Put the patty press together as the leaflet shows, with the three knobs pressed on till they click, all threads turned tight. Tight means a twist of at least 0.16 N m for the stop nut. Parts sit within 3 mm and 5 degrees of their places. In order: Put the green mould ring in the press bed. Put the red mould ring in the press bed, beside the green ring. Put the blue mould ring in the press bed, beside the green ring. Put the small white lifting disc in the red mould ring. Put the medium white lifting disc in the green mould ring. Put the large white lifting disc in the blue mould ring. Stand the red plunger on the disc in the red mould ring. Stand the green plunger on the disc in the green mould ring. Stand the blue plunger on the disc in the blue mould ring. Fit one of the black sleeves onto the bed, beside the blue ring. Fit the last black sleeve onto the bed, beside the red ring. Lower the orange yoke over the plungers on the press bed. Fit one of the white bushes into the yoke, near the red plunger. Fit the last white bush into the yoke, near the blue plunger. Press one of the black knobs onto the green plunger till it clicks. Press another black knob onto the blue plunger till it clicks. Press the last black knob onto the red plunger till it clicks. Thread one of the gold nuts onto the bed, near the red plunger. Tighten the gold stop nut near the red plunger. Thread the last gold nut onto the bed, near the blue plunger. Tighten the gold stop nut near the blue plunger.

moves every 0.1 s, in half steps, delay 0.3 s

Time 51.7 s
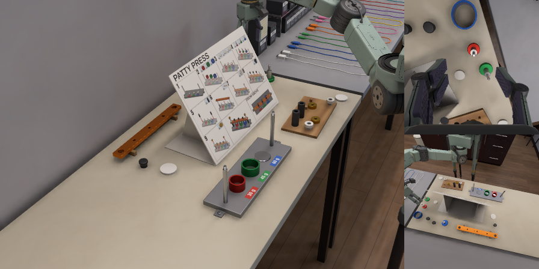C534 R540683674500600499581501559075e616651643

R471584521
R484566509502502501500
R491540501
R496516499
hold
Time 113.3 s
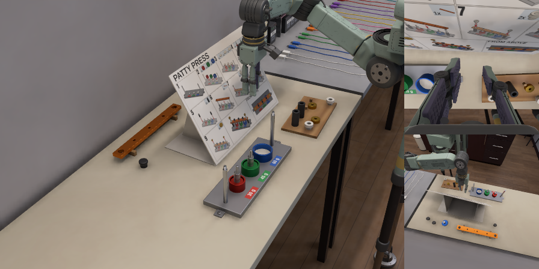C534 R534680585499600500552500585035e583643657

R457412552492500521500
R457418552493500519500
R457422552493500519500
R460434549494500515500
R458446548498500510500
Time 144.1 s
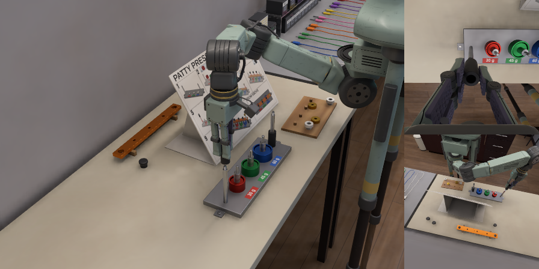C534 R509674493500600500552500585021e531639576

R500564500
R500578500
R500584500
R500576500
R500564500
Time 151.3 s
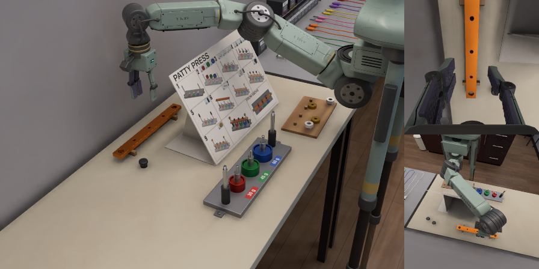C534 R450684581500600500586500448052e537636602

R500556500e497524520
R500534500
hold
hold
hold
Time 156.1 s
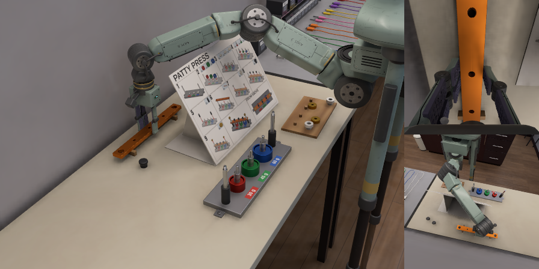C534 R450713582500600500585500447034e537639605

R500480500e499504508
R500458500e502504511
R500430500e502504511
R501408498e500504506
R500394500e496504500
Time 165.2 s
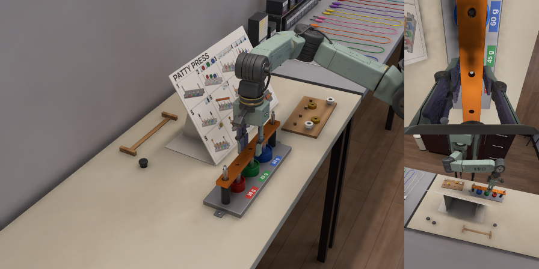C534 R527697523500600500585500448033e575653598

R500498500
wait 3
R500500500500500500510
R500500500500500500507
hold
hold
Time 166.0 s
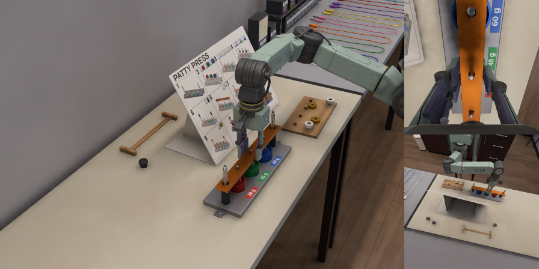C534 R527700523500600500585500448033e575655599

R500490500
R500470500
R507450505500496500500
R521434512500490500500e511478504
R543438527500482500500
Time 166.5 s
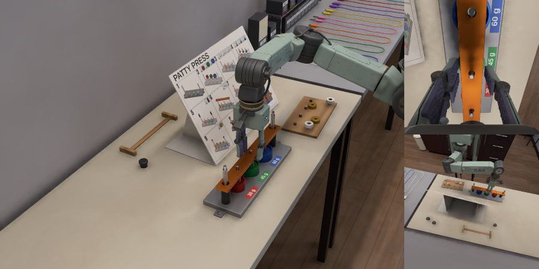C534 R527699523500600500585500447041e575655599

R568462541500476500500
R583488551500472500500
R586504556501470498500e556500571
R584512560501468498500e567494571
R583516564501466498500e567508571
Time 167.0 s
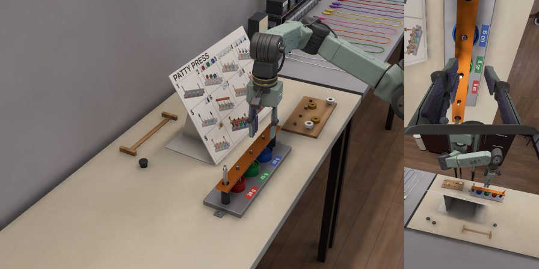C534 R538685530499600500592501460041e580650604

R578518566501466498500e573510566
R569518571501466498500e582508566
R566518579501464498500e595506564
R560518583499464497500e606506560
R556522588500466496500e615504552
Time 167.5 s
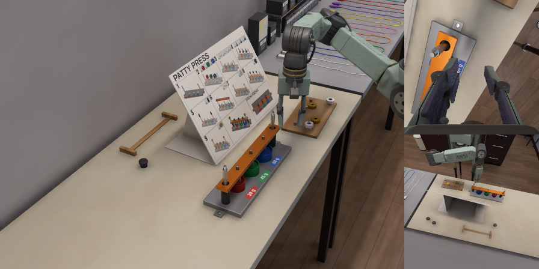C534 R560689547499600500599501489041e597651623

R550524588501470498500e617504542
R546534582501472498500e609514535
R541546571501476498500e600516525
R528550549501482498500e574510513
R513544527502488501500e540510507
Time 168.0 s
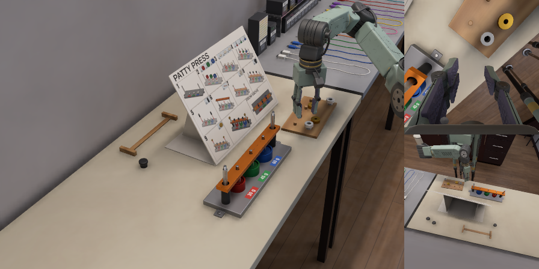C534 R573693567499600500599501517041e626653638

R503530508
R501514503
hold
hold
hold
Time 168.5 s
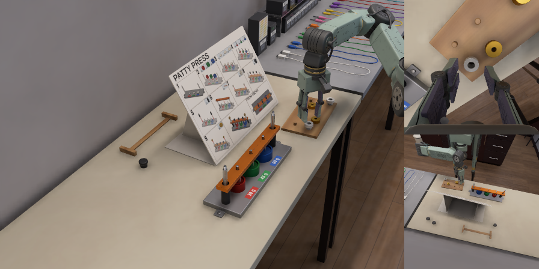C534 R580705578500600500595500531041e643657642

hold
hold
R498500499
hold
R498500499
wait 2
R500516500
R501532498
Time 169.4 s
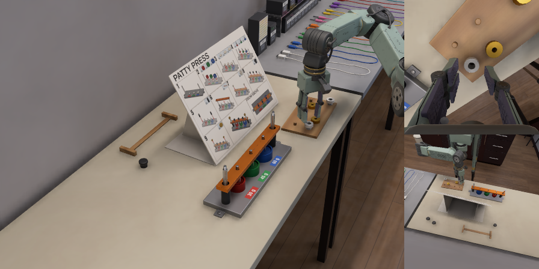C534 R579705578500600500595500531041e642657642

R501534498
R500524500
R500514500
hold
hold
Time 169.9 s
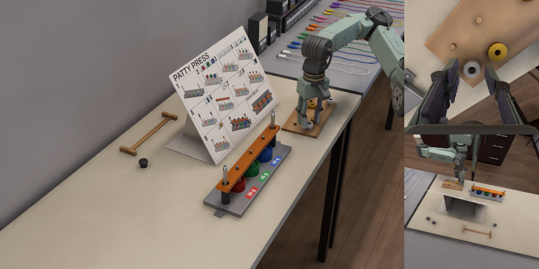C534 R579711578500600500595500531041e642659643

R500500500500500500482
hold
hold
hold
hold
hold
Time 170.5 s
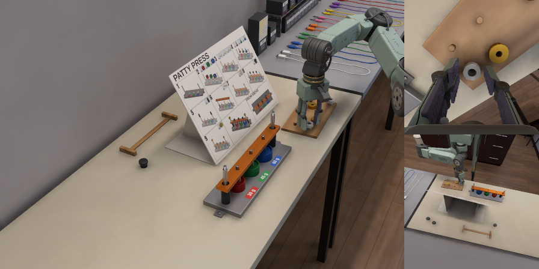C534 R579712578500600500595500531037e642660643

hold
hold
R500480500
R499458497501498498500
R486438480501494498500
R473428460500490500500
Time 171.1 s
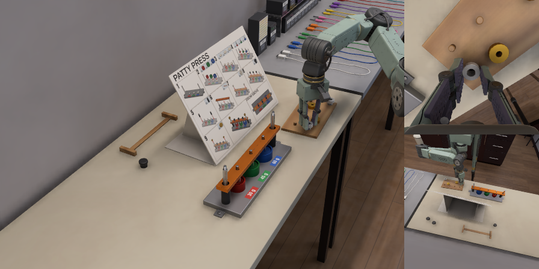C534 R579711578500600500595500531026e642660643

R458434437500486500500
R449446421500484500500
R444460412500482500500
R442470410498482499500
R441472409497480501500
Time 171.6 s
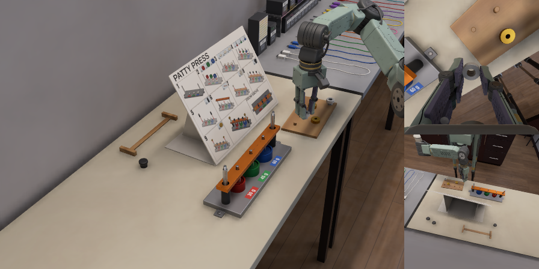C534 R573695568500600501592499539026e631651638

R439470406499478502500
R441472409499478502500e400500430
R439472408499478502500e401510424
R436474409499478502500
R436472409499478502500
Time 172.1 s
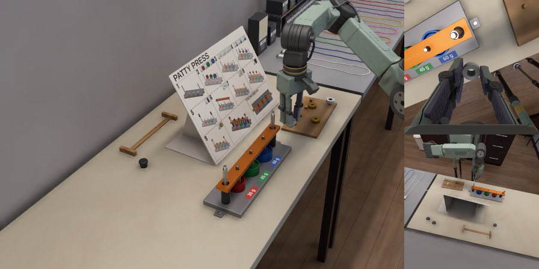C534 R557686543501600501583499555026e604641622

R435472413499478502500
R433472412499478502500
R430474415499480502500
R426476420499480502500
R421478427499482502500
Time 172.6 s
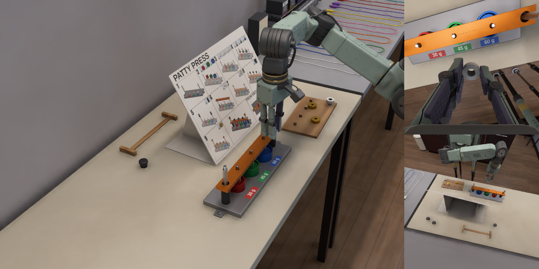C534 R540678519501600500570499571026e581641599

R412480432499482504500
R408486439499484504500
R414498450499488502500
R438516466501492503500
R466528483501494503500
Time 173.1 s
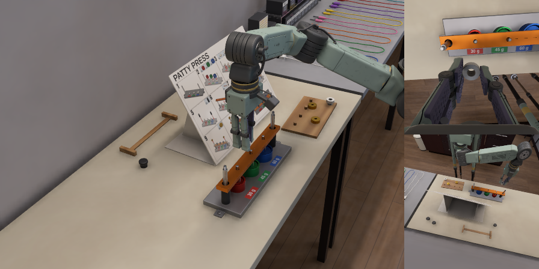C534 R522672500501600500558499582026e570640570

R485520499
R494508504499500502500
hold
hold
R500516500
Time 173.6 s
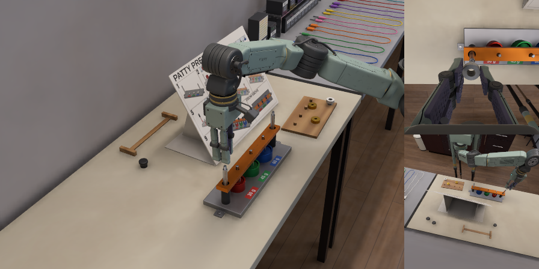C534 R508675492501600500552499586026e567644554

R502532501
R501538503
R499538502
R499546502
R500554500
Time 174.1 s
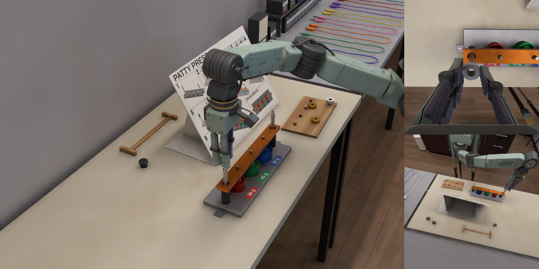C534 R508680492500600500552500585026e566645556

R500550500
R500540500
R500530500
R500524500
R500512500
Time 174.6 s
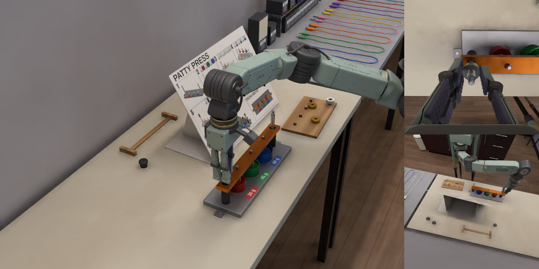C534 R508691493500600500552500585026e564651560

R500504500
hold
hold
R500500500500500500510
R500500500500500500509
hold
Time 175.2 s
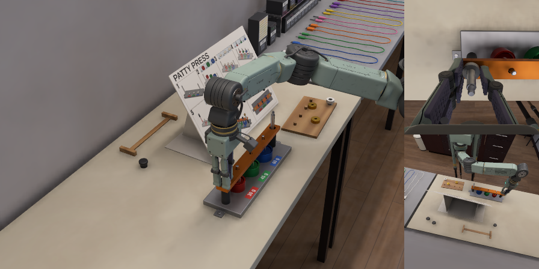C534 R508696493500600500552500585026e564653562

hold
R500488500
R500468500
R500448500
R500434500
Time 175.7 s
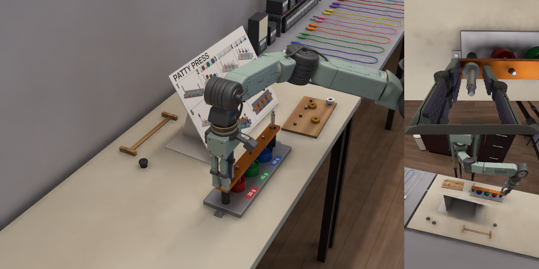C534 R508696493500600500552500585035e564653562

R514432509500500500507
R537444527
R559464546
R576488559
R583506568
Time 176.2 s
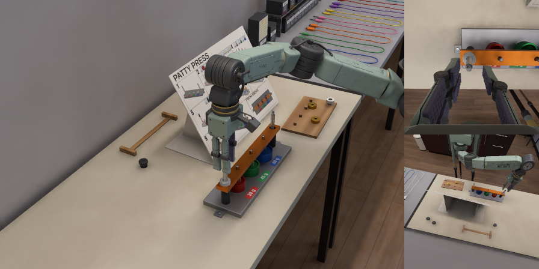C534 R509683493500600500552500585035e566647559

R581514569
R579516573
R577516579
R570516580
R569518584
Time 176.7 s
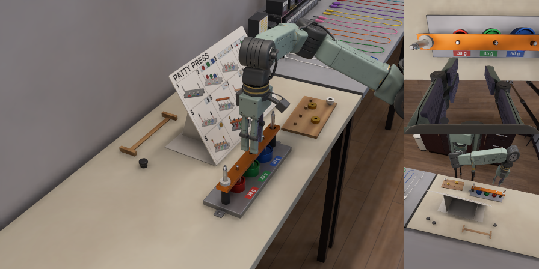C534 R528680508499600500552501585042e572643584

R568518586
R568518586e564514584
R563518586
R562518586
R563518588e581526574
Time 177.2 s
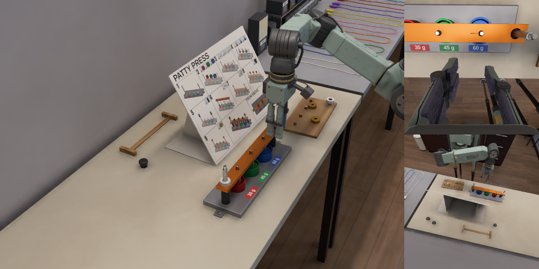C534 R549684532499600500552501585042e585646609

R562516590e602504569
R562516590e609506563
R560516589e614506554
R560520589e623506547
R558518589e628502536
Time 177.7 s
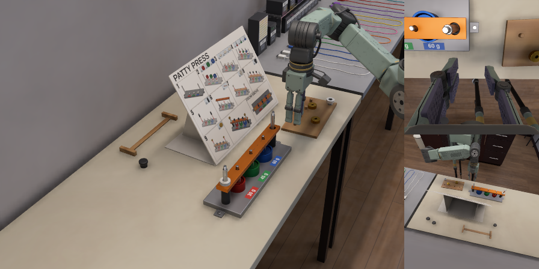C534 R565689555499600500552500585042e607650629

R560518589e633508527
R560516589e634508515
R556516588e627510504
R556516588e626512495
R558518589e629508483
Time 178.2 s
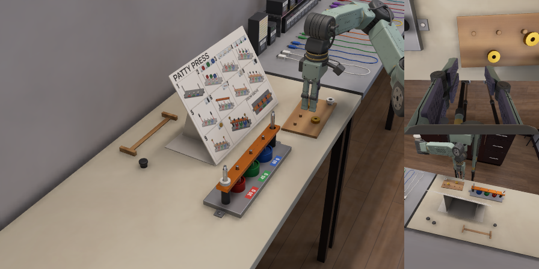C534 R581693579500600500552501585042e641653641

R558518589e623498470
R555520585e609504467
R553524580e600500461
R544530564e574506468
R527530540e541514483
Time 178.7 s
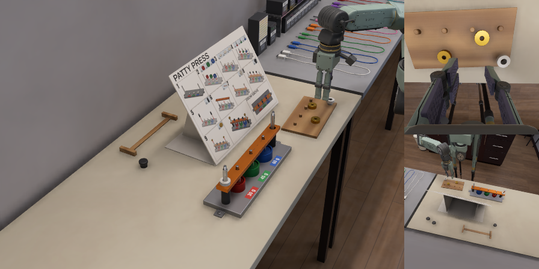C534 R597698603500600500552500585042e675655638

R510524519e515512495
Re504506500
hold
hold
R501516498
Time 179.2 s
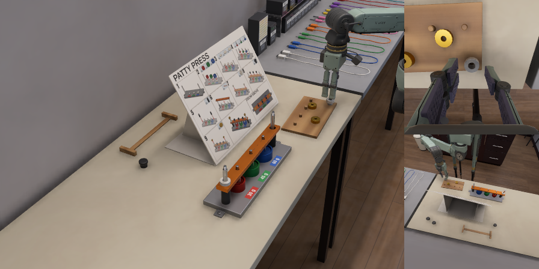C534 R605705615500600500552500585042e692658632

R503532499
R503534499
R501524498
R500514500
R500504500
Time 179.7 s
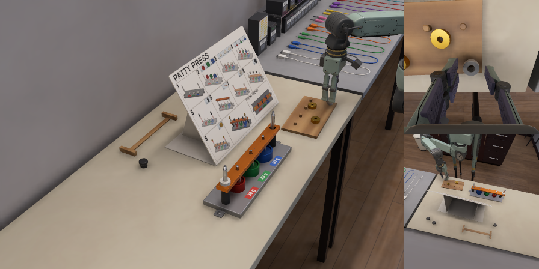C534 R605708615500600500552500585042e692660632

hold
R500500500500500500481
R500500500
hold
hold
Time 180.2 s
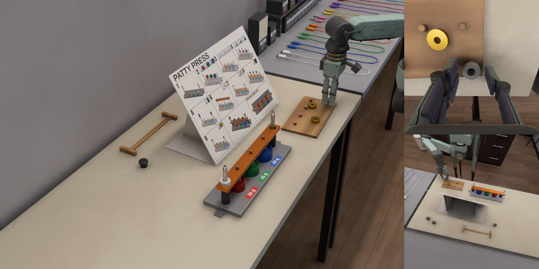C534 R605712615500600500552500585042e693662632

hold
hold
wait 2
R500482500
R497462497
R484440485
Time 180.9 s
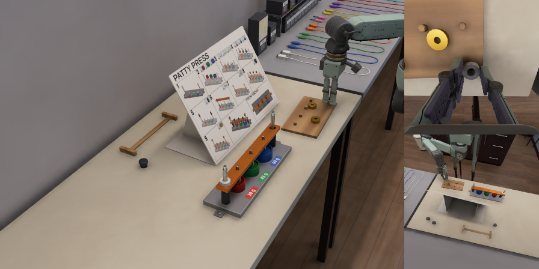C534 R605712615500600500552500585026e693662632

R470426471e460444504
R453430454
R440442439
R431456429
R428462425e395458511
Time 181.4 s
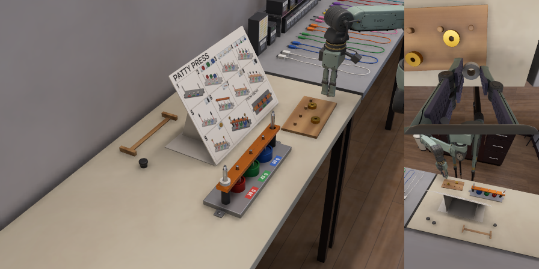C534 R602700611500600500552500585026e688654633

R427466427e389472511
R427466427e381486510
R427468427e382488502
R427468427e378494494
R426466425e378492483
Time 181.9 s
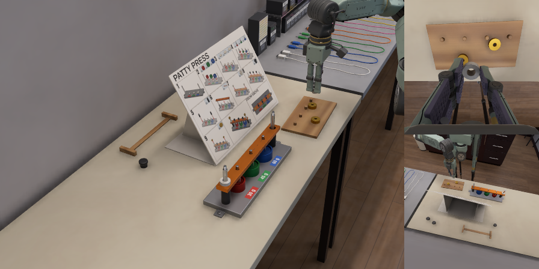C534 R584687593501600500552499585026e662641635

R427468427e381496476
R428468425e384496467
R428470425
R428474425e402492450
R434482432e407506452
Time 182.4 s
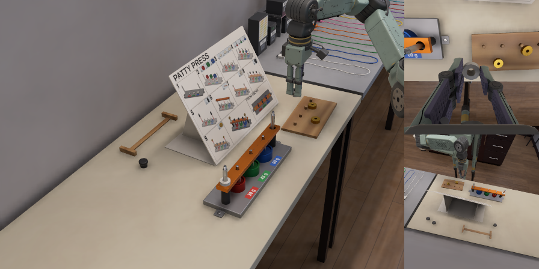C534 R564678573501600500552499585025e629638632

R453504454e439512470
R476520478e472510489
R492516493
hold
hold
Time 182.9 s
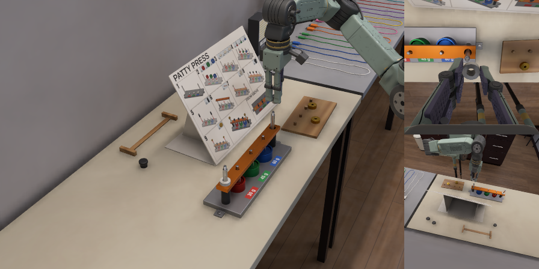C534 R547673556501600500552499585026e604638620

hold
R502516501
R502532501
R502540501
R502538501
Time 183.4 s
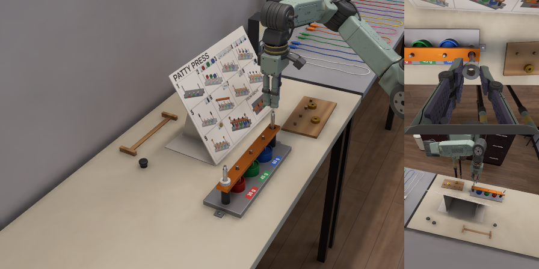C534 R546676555500600500552500585025e603638620

R500544500
R500552500
R500550500
R500542500
R501532498
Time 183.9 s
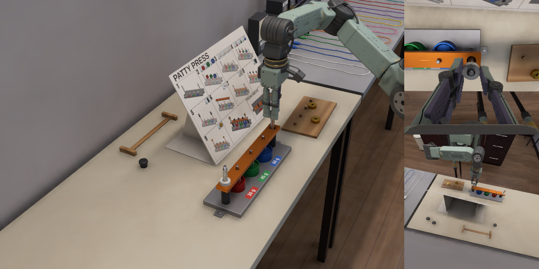C534 R547685555500600500552500585025e603643623

R500524500
R500512500
hold
hold
R500500500500500500509
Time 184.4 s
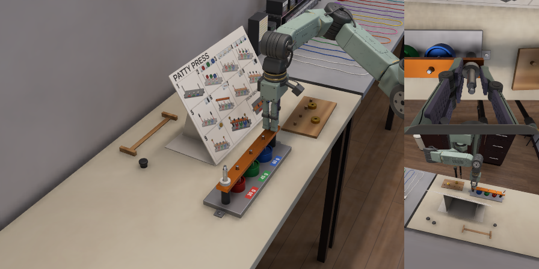C534 R547696555500600500552500585025e602648625

hold
hold
hold
R500488500
R500468500
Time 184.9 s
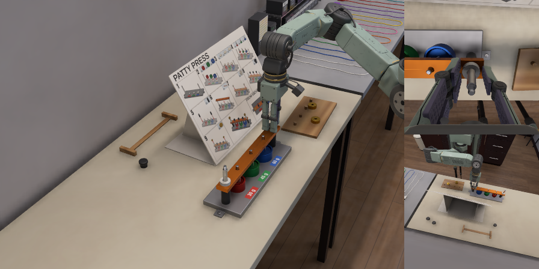C534 R547696555500600500552500585035e602648625

R500446500
R500432500
R504424506500500500509
R515414516
R530418533
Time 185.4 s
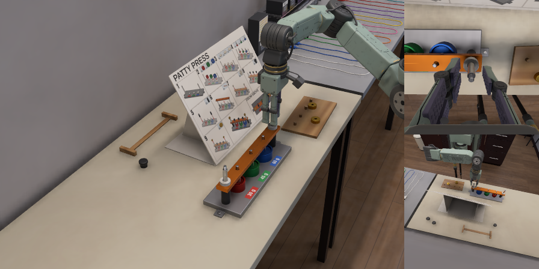C534 R547690555500600500552500585035e603645624

R543436549e553480518
R545460551e555490525
R534486539
R519502522
hold
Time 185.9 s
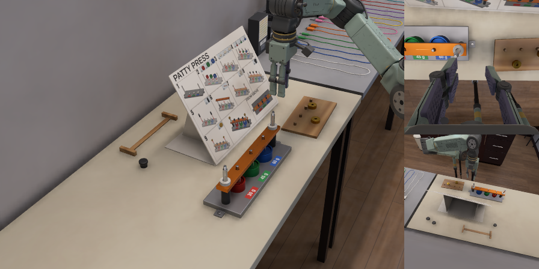C534 R554668563500600500552500585044e610638624

hold
hold
B505499500
B516498500
B532495499
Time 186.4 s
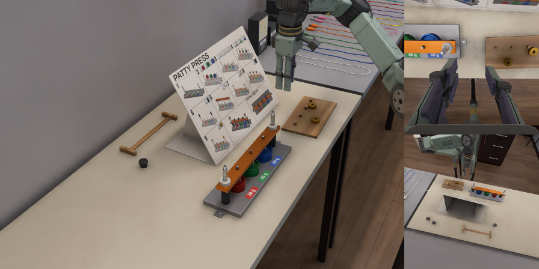C534 R557668567500600500552500585044e616639628

B545493499
B551493499
B551493499
B542494500
B528496500
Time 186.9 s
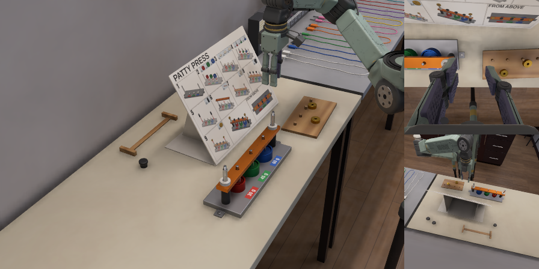C534 R549668574500600500552500585044e607639635

hold
hold
hold
hold
hold
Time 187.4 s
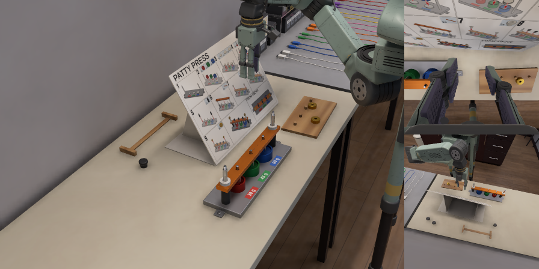C534 R534668587501600500552500585044e592639648

hold
R501498503
R507488515
R518478532
R531480559
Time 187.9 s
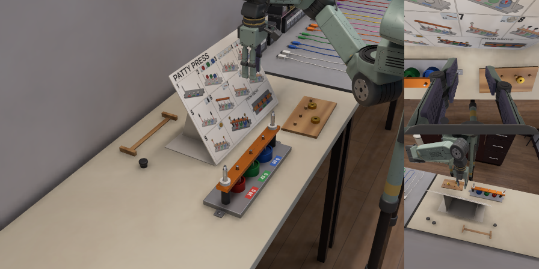C534 R535668586500600500552500585044e593639647

R543492585e570522535
R548502600e599510533
R551506603e605508527
R550506598e603502516
R549508602e607496506
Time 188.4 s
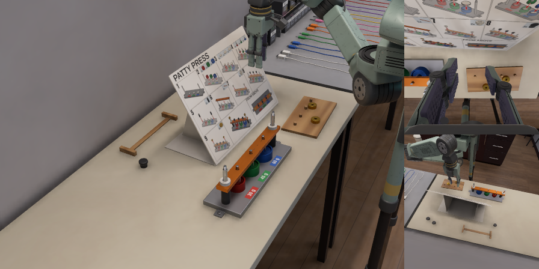C534 R540665598500600500552500585044e602641652

R540508603e590498500
R529508609e570508501
R511508611e549498495
R491508608e520496497
R466506605e484502502
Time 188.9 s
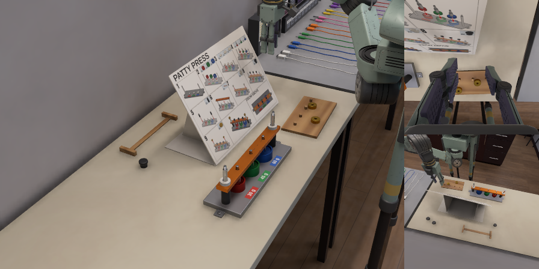C534 R554666628500600499552501585044e630642656

R443504594e450506507
R422504581502500501500e428502504
R411504565
R401510552
R394520543
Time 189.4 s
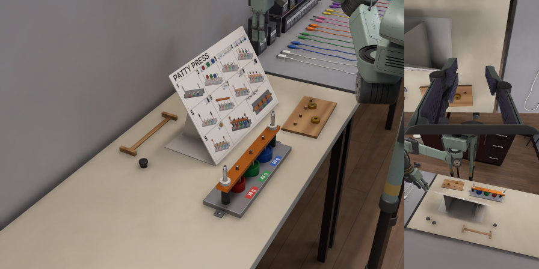C534 R547668656500600499552501585044e631643656

R391532527
R395544511
R403556491
R409566476
R419576467
